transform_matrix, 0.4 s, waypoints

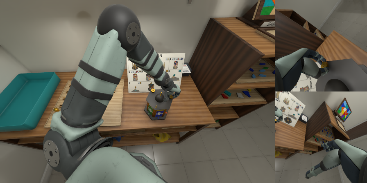R 404 -252 422, 1 0 -100, 100 0 1, 81, tips 13 -10 103, 18 89 104, 3 90 105, -11 90 102. L 522 61 170, 4 5 -100, -72 69 0, 17, tips 13 -23 104, 20 -52 105, 5 -54 105, -8 -36 47. Base. Head 33 53. Camera 117 40 684, 51 33 -80, 55 -84 0
right matrix: 0.000 1.000 0.007 0.404 1.000 0.000 0.000 -0.252 0.000 0.007 -1.000 0.422; gripper: 0.081; thumb: 0.013 -0.010 0.103; index: 0.018 0.089 0.104; middle: 0.003 0.090 0.105; ring: -0.011 0.090 0.102
left matrix: -0.690 -0.722 0.045 0.522 -0.721 0.692 0.047 0.061 -0.065 0.000 -0.998 0.170; gripper: 0.017; thumb: 0.013 -0.023 0.104; index: 0.020 -0.052 0.105; middle: 0.005 -0.054 0.105; ring: -0.008 -0.036 0.047
base: 0.000 0.000 0.000
head: 0.578 0.920

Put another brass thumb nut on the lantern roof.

right matrix: 0.001 1.000 0.007 0.404 1.000 -0.001 -0.002 -0.253 -0.002 0.007 -1.000 0.422
left matrix: -0.998 -0.005 0.058 0.519 -0.005 1.000 -0.001 0.064 -0.058 -0.001 -0.998 0.170; gripper: 0.002; thumb: 0.013 -0.038 0.100; index: 0.019 -0.047 0.104; middle: 0.004 -0.043 0.100; ring: -0.008 -0.036 0.046
